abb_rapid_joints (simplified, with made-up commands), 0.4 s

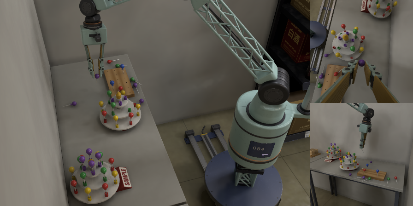R joints 98 40 77 16 68 -128, -13 -874 247, 26 3 -96, 38 -92 8, 23. Torso joints 50. Base. Camera 1372 -430 1397, -72 -7 -69, -11 99 0
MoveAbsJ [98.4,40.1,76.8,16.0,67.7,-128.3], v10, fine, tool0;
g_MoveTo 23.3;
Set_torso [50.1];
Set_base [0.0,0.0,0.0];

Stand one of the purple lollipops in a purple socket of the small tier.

MoveAbsJ [103.4,38.8,83.4,28.9,76.5,-135.3], v300, fine, tool0;
g_MoveTo 0.5;
Set_base [0.1,0.0,0.0];
